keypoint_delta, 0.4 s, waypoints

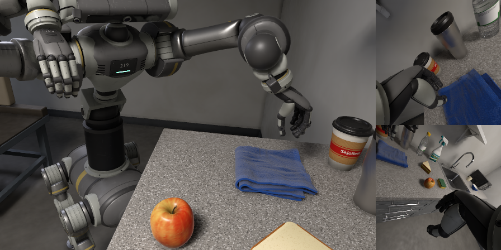R -237 187 535, 0 100 0, 61 0 -79, 40, tips 13 13 104, 18 66 105, 3 66 105, -10 66 102, -23 68 92. L 251 283 566, -3 100 1, -100 -3 -5, 20, tips 13 -23 104, 18 -56 105, 3 -56 105, -11 -56 102, -23 -58 92. Camera 1300, 2 44 90, 100 -4 0

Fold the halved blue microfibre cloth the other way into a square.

R500500500497500504502500497t500500500i500501500m500500500r500500500l500500500 L547515463452486508466503498t500504500i500496500m500496500r500496500l500496500
